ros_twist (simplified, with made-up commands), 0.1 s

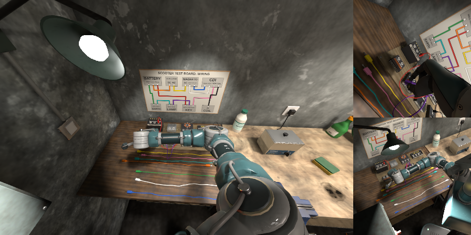R 548 -238 123, -8 -31 -95, 89 -45 7, 0, tips 14 36 124, 16 56 125, 7 45 63, -10 43 56, -22 41 51. Base. Camera 119 -57 717, 58 -47 -66, -63 -77 0

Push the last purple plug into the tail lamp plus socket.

twist: {linear: {x: 0.037, y: -0.156, z: -0.008}, angular: {x: -0.65, y: 0.26, z: -0.01}}
gripper: {position: 0.000}
thumb: {thumb_x: 0.000, thumb_y: 0.000, thumb_z: 0.000}
index: {index_x: 0.000, index_y: 0.000, index_z: 0.000}
middle: {middle_x: 0.000, middle_y: 0.000, middle_z: 0.000}
ring: {ring_x: 0.000, ring_y: 0.000, ring_z: 0.000}
little: {little_x: 0.000, little_y: 0.000, little_z: 0.000}
cmd_vel: {linear: {x: 0.000, y: 0.000}, angular: {z: 0.00}}
